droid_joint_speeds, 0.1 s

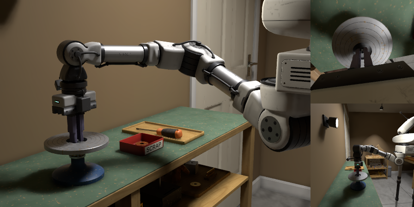R joints 24 111 -86 91 -69 93 68, 726 215 110, 0 0 -100, -1 -100 0, 10. Torso joints 572. Base. Camera -30 855 405, 60 -78 -21, -79 -61 -1

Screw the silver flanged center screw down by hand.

[0.00, 0.09, -0.09, 0.00, 0.10, -0.09, 2.05, 0.93, 0.001, 0.000, 0.000, 0.00]
